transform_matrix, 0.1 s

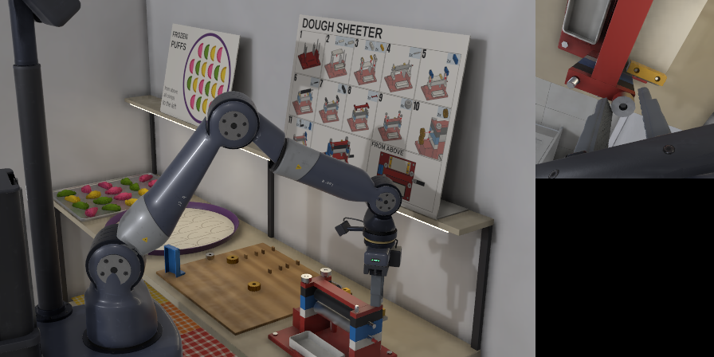R 560 -185 963, 0 0 -100, 64 77 0, 32. Base. Camera -227 -1352 1669, 40 87 -31, 91 -42 0
matrix: -0.767 0.641 0.002 0.560 0.641 0.767 0.001 -0.185 -0.001 0.002 -1.000 0.963; gripper: 0.032
base: 0.000 0.000 0.000

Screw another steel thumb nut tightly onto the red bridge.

matrix: -0.840 0.543 0.001 0.559 0.543 0.840 0.001 -0.186 0.000 0.001 -1.000 0.962; gripper: 0.016
